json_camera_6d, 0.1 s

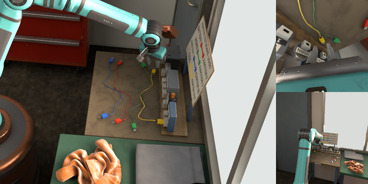R 72 -131 2099, 7 52 85, -89 -36 29, 30. Camera 1312, 10 -76 -64
{"arm": {"position": [0.072, -0.131, 2.099], "rotation": [-0.460, 0.775, -0.434, -0.885, -0.361, 0.293], "gripper": 0.030}}

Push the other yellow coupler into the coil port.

{"arm": {"position": [0.071, -0.120, 2.124], "rotation": [-0.319, 0.831, -0.456, -0.948, -0.270, 0.170], "gripper": 0.030}}
